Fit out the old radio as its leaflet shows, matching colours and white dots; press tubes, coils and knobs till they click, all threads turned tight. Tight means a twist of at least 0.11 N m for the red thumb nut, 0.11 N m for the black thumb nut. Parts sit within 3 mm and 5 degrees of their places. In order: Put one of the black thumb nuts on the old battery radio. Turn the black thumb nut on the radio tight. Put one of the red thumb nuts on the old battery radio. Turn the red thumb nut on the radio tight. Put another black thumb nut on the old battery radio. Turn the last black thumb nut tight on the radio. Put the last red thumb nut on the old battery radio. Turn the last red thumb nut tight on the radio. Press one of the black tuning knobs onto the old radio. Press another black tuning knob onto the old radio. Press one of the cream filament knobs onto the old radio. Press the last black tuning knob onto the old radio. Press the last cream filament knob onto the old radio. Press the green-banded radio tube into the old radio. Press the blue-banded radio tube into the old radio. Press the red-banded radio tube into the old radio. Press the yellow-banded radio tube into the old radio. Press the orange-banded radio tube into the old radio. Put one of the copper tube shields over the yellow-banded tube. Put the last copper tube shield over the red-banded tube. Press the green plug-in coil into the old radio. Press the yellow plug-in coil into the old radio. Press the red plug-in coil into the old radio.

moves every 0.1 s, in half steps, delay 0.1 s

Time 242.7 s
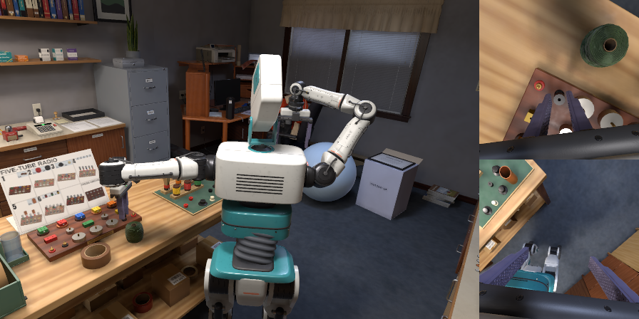C522 R568623604500600500600500494128e630571564 L376710574500600500502500400032e396622504

L500500500498392500500e500504498
L500500500500392500500
L500500500500392500500
L500500500500392500500e500502500
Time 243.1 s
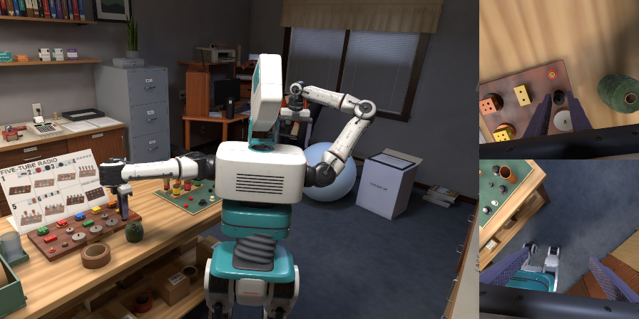C522 R568623604500600500600500494128e630570564 L376710574500600500574500433032e396623504

L500500500500394500500
L500500500500418500500
L500500500500460500500
L500500500
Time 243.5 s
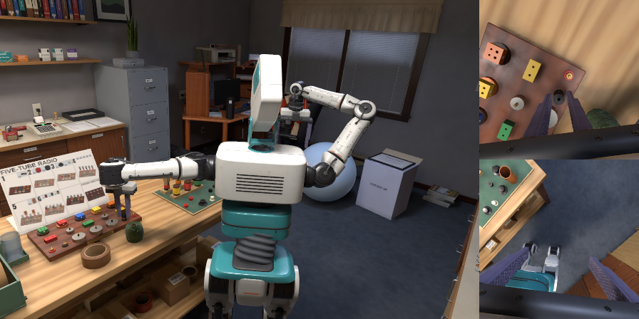C522 R568623604500600500600500494128e630571564 L376710574500600500600500494032e396622504

hold
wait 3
L500502500
hold
hold
